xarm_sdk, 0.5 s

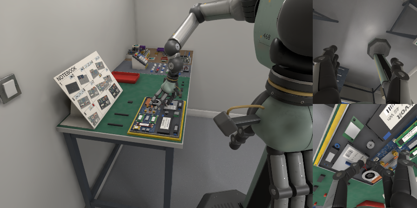R 391 -375 53, 14 -9 -99, 91 41 9, 4, tips 0 -11 145, 23 89 140, 0 10 147, -23 88 140. L 397 361 359, 0 0 -100, 1 -100 0, 126, tips 0 76 145, 23 -74 147, 0 -74 147, -23 -74 147. Base. Camera 592 545 620, -13 -84 -52, -99 15 0
right.set_servo_cartesian([391.4, -374.9, 53.5, 174.6, 8.2, 113.6])
right.set_gripper_position(25)
right.move_thumb(0.0, -11.3, 145.1)
right.move_index(23.0, 88.6, 140.2)
right.move_middle(0.0, 10.1, 147.3)
right.move_ring(-23.0, 87.6, 140.0)
left.set_servo_cartesian([396.6, 360.7, 359.4, -179.8, 0.0, 0.5])
left.set_gripper_position(850)
left.move_thumb(0.0, 75.7, 144.9)
left.move_index(23.0, -74.0, 146.6)
left.move_middle(0.0, -74.0, 146.6)
left.move_ring(-23.0, -74.0, 146.6)
base.move(0.0, 0.0, 0.0)

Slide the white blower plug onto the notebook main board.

right.set_servo_cartesian([400.3, -373.8, 52.2, 172.9, -1.2, 96.5])
right.set_gripper_position(0)
right.move_thumb(0.0, -6.0, 143.2)
right.move_index(23.0, 93.2, 136.3)
right.move_middle(0.0, 1.1, 143.9)
right.move_ring(-23.0, 87.3, 140.2)
left.set_servo_cartesian([396.4, 360.7, 359.4, -179.7, 0.0, 0.5])
